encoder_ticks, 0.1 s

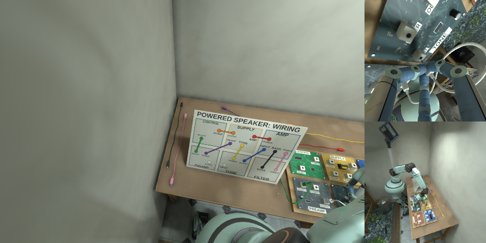R joints 48 56 83 -24 67 141, 229 -427 75, -60 3 -80, -80 -11 59, 5, tips 0 -7 144, 12 5 145, -11 4 145. Torso joints 316. Base. Camera 37 224 754, 53 11 -84, 20 -98 0
2591,2683,2995,1773,2812,3654,5,0,-7,144,12,5,145,-11,4,145,316,0,0,2048

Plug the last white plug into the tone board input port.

2591,2691,2993,1772,2806,3658,4,0,-7,144,-11,1,131,12,1,132,316,0,0,2048
